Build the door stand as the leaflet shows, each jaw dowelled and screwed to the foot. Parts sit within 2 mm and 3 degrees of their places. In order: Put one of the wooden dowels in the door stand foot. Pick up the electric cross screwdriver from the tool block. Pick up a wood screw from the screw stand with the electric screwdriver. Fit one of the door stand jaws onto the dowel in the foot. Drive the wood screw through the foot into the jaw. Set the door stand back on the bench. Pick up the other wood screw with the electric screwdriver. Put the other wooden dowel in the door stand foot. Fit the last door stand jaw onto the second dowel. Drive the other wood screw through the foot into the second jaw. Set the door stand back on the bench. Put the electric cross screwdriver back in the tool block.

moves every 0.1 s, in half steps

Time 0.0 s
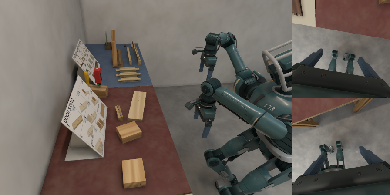C536 R589630491500600499490501600110e634595549 L566651403501600500490500599110e617607349

hold
R500496500 L500496500
R500486500e500486500 L500486500e500486500
R500472500e500470500 L500472500e500470500
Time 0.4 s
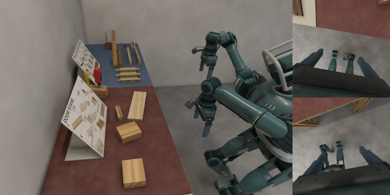C536 R589628491500600499490501600110e634594549 L566649403501600500490500599110e617606349

R500460500e500458500 L500458500e500458500
R500450500e499456498 L500450500e501454502
R500446500e501454497 L500446500e501454502
R500452500e499456498 L500452500e500456500
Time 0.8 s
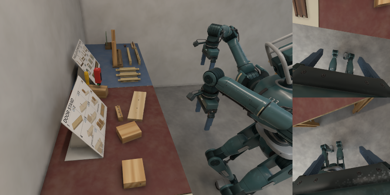C536 R589618491500600499490501600110e634585549 L566638403501600500490500599110e617597349

R500458500e500456500 L500458500e500458500
R500460500e500458500 L500460500e500458500
R500458500e500458500 L500458500e500458500
R500458500e500458500 L500458500e500458500
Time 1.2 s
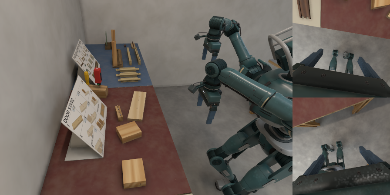C536 R589609491500600499490501600110e634576549 L566629403501600500490500599110e617588349

R500460500e500458500 L500460500e500458500
R500460500e500458500 L500460500e500458500
R500456500e500458500 L500456500e500458500
R500458500e500458500 L500458500e500458500
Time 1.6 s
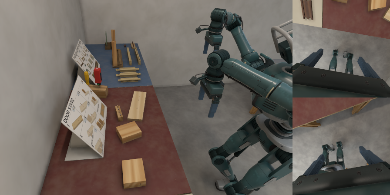C536 R589600491500600499490501600110e634567549 L566620403501600500490500599110e617579349

R500462500e498460501 L500462500e500460500
R500470500e499462503 L500470500e499462498
R500480500e500472504 L500480500e498474496
Le499488498
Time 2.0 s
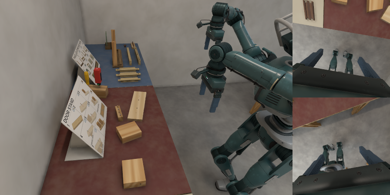C536 R590594491500600499490501600110e634559549 L566615403500600500490500599110e617571349

hold
hold
hold
hold
B500499501
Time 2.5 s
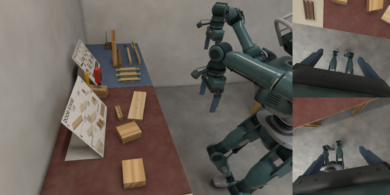C536 R589595491500600499490501600110e634559549 L566615403501600500490500599110e617571349

R500500500 B501497502
B502494504
B504490506
B505488508
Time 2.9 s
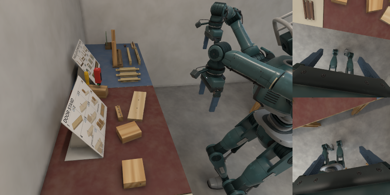C536 R588594492500600500489500599110e632559551 L566615404501600500488500599110e617571350

B505485509
B506483511
B507480513
B508478514
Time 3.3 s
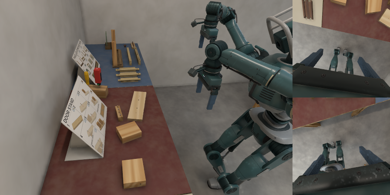C536 R582595496500600500486500599110e625559556 L563615408501600500485500599110e616571355

B509476516
B510474517
B511471519
B512469520
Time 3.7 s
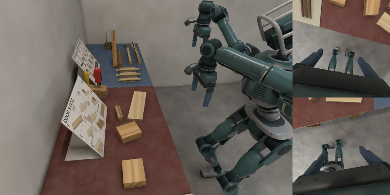C536 R576594501500600500481500598110e614559563 L560615412501600500481500598110e615571363

B512468521
B513466522
B513465523
B514463524
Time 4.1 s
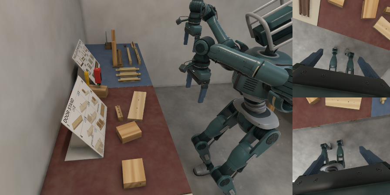C536 R564595509500600500474501597110e600559572 L555615418501600500474500596110e614571372

B514462525
B515461525
B515460526
B516460526
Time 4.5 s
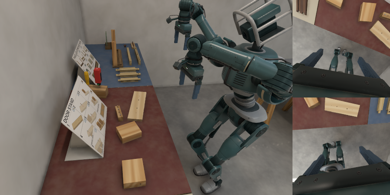C536 R551595516500600500467500594110e582559582 L549615425501600500466500594110e611571383

B516459527
B516459527
B515459527
B515459527
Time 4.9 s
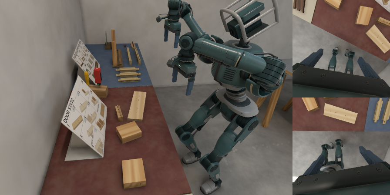C536 R537595522500600500460501591110e563559590 L542615431501600500459500591110e608571394

B516459526
B516460526
B515461526
B514461526
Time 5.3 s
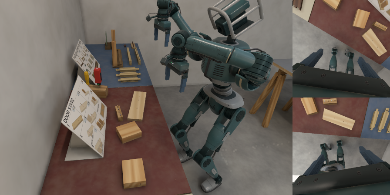C536 R523595526500600500453501588110e544559596 L535615436501600500452500588110e603571404

B514462525
B514463523
B514465522
B513467522
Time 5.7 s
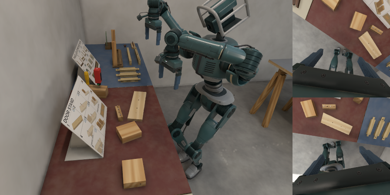C536 R510595530500600500447501585110e526559601 L529615441501600500446500584110e599571414

B512468521
B511470520
B510472518
B510474517
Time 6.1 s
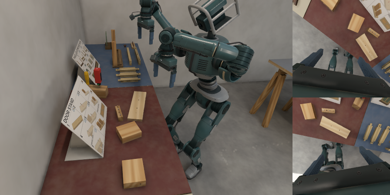C536 R500595532500600500442501582110e511559604 L523615444501600500442500581110e594571421

B509476515
B508479514
B507482512
B506484511
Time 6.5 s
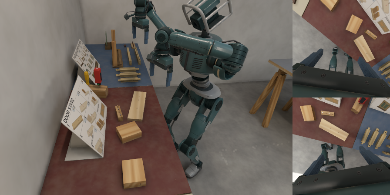C536 R492595533500600500439501579110e500559606 L519615446501600500439500579110e591571426

B505486509
B504489507
L500500500 B503492505
B502494503
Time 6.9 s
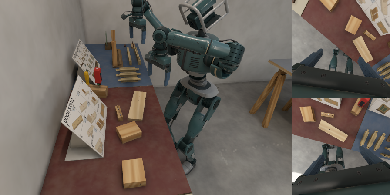C536 R488595533500600500437501578110e494559606 L517615447501600500437500578110e589571429

hold
hold
hold
R498510492500502500460e488508495
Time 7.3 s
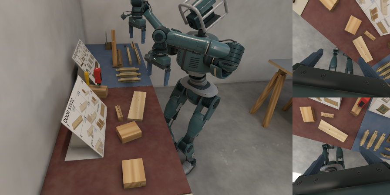C536 R488595533500600500437500578110e493559606 L517615447501600500437500578110e589571430

R492526484500504500460e477518487
R483550473500506500460e475518479
R479568461500506500460e479514473
R476584450500508500460e476510463
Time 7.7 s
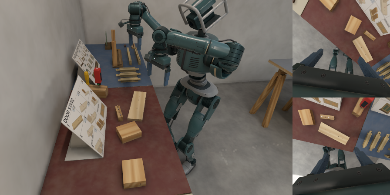C536 R485606527500600500441500581076e489562602 L517615447501600500437500578110e589571430

R470596443500512500460e473512453
R468602440500512500460e473516444
R468604440498512501461e473520440
R468602440498512501500e474524437
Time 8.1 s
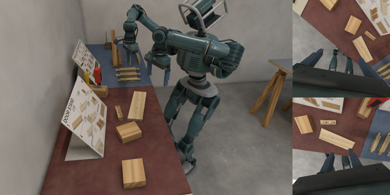C536 R478627514500600500448500586040e483565591 L517615447501600500437500578110e589571430

R468602440498512501500e475528432
R466604439498512501500e470546430
R466602439499512503500e468558431
R468602440500514500500e475556427
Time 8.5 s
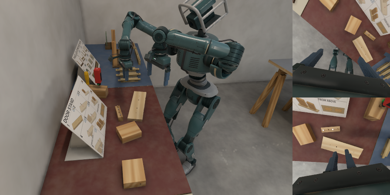C536 R471649502500600500456500590023e477574576 L517615447501600500437500578110e589571430

R467602438498514501500
R466604439499512503500
R466602441499512503500
R470600443498510501500
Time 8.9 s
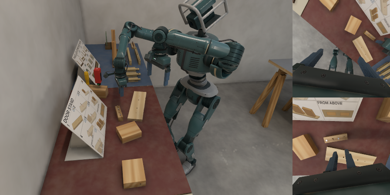C536 R465671489500600501464499593023e474586560 L517615447501600500437500578110e589571430

R472596447498510501500
R478584458498508501500e509558443
R482570471498506501500
R490550485
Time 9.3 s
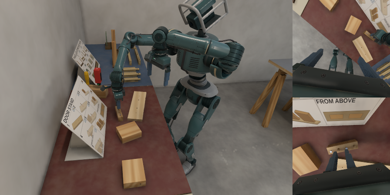C536 R461687481500600500469500595023e475599549 L517615447501600500437500578110e589571430

R497534495
R499516498
hold
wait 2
R503500496
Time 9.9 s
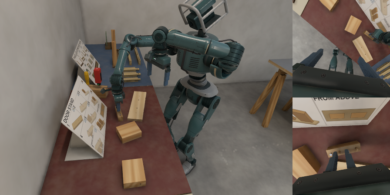C536 R461691481500600500469500595023e476602547 L517615447501600500437500578110e589571430

R505504493
R507510492503500501500
R507516492
R504520495
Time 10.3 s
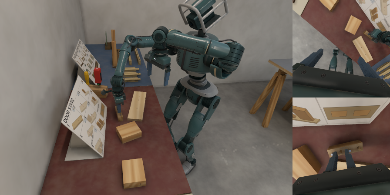C536 R462692480500600501469499595023e477604545 L517615447501600500437500578110e589571430

R500520500
R500514500
R500508500
hold
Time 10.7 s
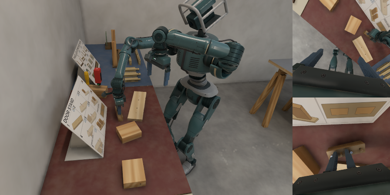C536 R462695479500600501469499595023e477606544 L517615447501600500437500578110e589571430

hold
R500500500500500500477
hold
hold
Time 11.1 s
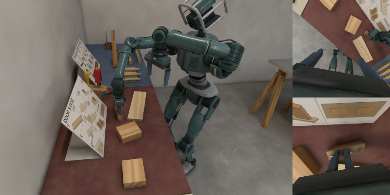C536 R462696479500600501469499595013e477606544 L517615447501600500437500578110e589571430

hold
hold
hold
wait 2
R500494500
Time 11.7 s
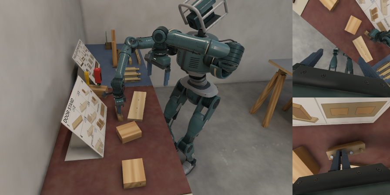C536 R462696479500600501469499595006e477606544 L517615447501600500437500578110e589571430

R500486500
R500470500497502499500
R503460501
R512452510497498499500
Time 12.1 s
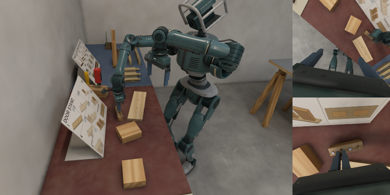C536 R462689479500600499470501595006e476602546 L517615447501600500437500578110e589571430

R527454522500496500500
R547466538500494500500
R566484551502492499500
R580504562502488499500e483488554
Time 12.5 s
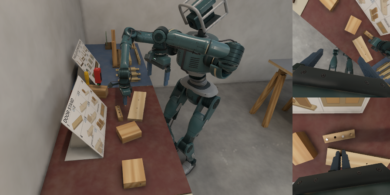C536 R473683488499600499465500594006e474594554 L517615447501600500437500578110e589571430

R584516564500488500500e485498549
R573528557499490498500e490504532
R556534543501492497500e492514520
R534538525e490534512
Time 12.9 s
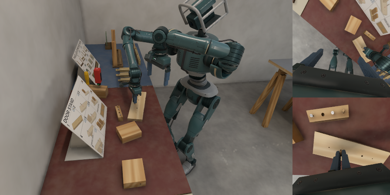C536 R487689499500600500458500591006e472595562 L517615447501600500437500578110e589571430

R517538511500498500500e493536504
R505524504
hold
R500500500
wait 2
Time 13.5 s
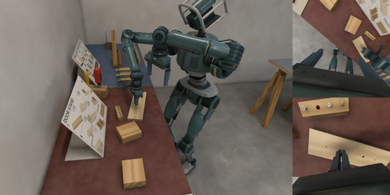C536 R488693500500600499458501591006e471599562 L517615447501600500437500578110e589571430

R503502496
R504506495
R506508494
R506510494
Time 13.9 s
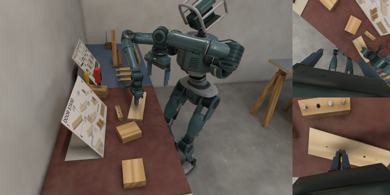C536 R489694499500600499458500591006e471600561 L517615447501600500437500578110e589571430

R504510495
R502510499
R500512500
R500516500
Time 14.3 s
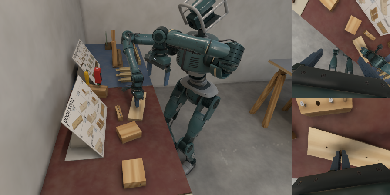C536 R490696499500600499458501591006e471601560 L517615447501600500437500578110e589571430

R502518499
R500522500
R500526500
R500528500
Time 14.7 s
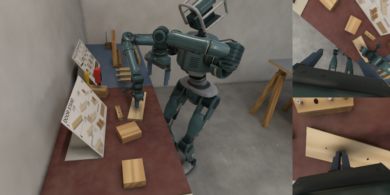C536 R490699498500600499458500591006e471603559 L517615448500600500437500578110e588571430

hold
R501522502
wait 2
R501516502
R501510502
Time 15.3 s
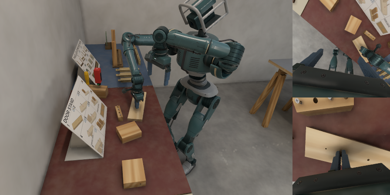C536 R490699498499600499458500591006e471603559 L517615448501600500437500578110e589571430

R502504499
R502498499
R502496499
R500494500
